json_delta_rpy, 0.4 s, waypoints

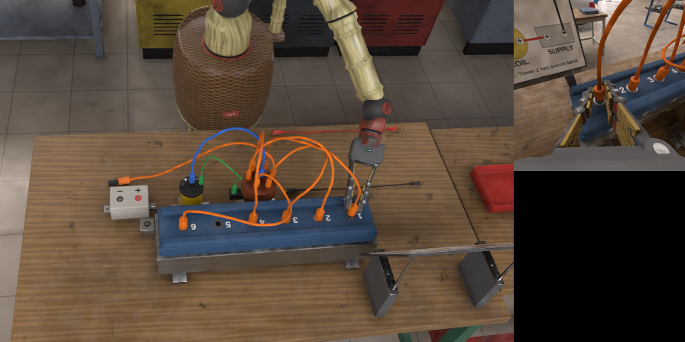R 785 234 1002, 78 -36 -51, -41 -91 2, 21. Base. Camera 1589 -351 2262, -59 21 -78, 20 97 11

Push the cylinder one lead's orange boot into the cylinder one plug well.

{"arm": {"position": {"x": 0.2, "y": -1.1, "z": -20.8}, "rotation": {"roll": 0.0, "pitch": 0.9, "yaw": 0.0}, "grip": 0.00}, "base": {"forward": -0.4, "left": 0.3, "turn_left": 0.0}}
